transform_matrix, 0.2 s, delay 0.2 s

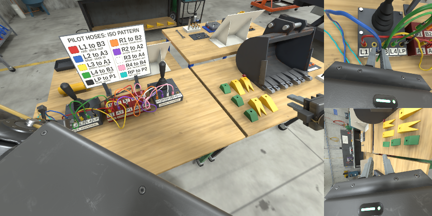R 634 -302 306, 83 35 -44, -20 -56 -81, 27. L 222 625 112, 55 37 -75, 55 -84 -1, 13. Base. Head 25 53. Camera 117 31 694, 54 26 -80, 42 -91 0
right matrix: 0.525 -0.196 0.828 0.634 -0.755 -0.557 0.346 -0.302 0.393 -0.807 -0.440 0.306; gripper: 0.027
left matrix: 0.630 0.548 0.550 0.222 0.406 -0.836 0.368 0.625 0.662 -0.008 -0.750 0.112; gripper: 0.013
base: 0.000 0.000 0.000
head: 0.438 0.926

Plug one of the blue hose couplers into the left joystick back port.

right matrix: 0.525 -0.196 0.828 0.635 -0.755 -0.557 0.346 -0.302 0.393 -0.807 -0.440 0.306
left matrix: 0.631 0.547 0.550 0.226 0.406 -0.837 0.368 0.630 0.662 -0.009 -0.750 0.091; gripper: 0.000
head: 0.437 0.926
